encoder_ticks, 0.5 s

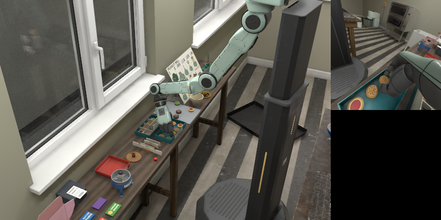R joints -12 24 48 28 -102 -109, 434 152 30, -26 -18 -95, -58 82 0, 17, tips 20 30 148, 20 79 150, 8 53 78, -13 50 69. Torso joints 717. Camera -584 1530 1321, 51 -66 -55, -79 -61 -1
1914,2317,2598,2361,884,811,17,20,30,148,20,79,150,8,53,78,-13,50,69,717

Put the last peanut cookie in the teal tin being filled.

1914,2320,2582,2360,897,805,2,20,35,147,20,75,149,8,53,78,-13,50,70,717
